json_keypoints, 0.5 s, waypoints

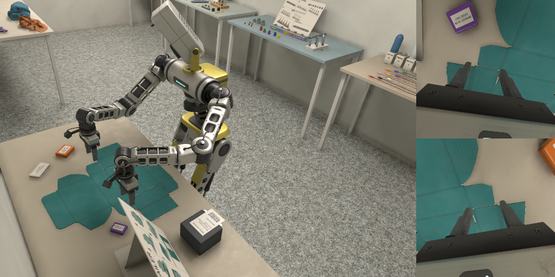R 548 -93 74, 2 1 -100, 2 -100 -1, 60. L 547 244 74, 1 0 -100, 0 -100 0, 61. Base. Camera 925 1091 1030, -55 -59 -58, -76 64 7
{"right": {"points": [545.6, -93.8, 194.1, 547.2, -52.9, 74.5, 548.5, -132.9, 73.9]}, "left": {"points": [546.7, 243.8, 194.4, 547.3, 203.3, 74.4, 547.3, 284.3, 74.4]}, "base": [0.0, 0.0, 0.000]}

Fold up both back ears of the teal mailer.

{"right": {"points": [548.6, -98.1, 159.4, 549.4, -54.2, 40.8, 549.8, -134.1, 38.2]}, "left": {"points": [548.5, 246.7, 147.5, 548.7, 202.0, 28.9, 548.6, 282.9, 26.1]}}
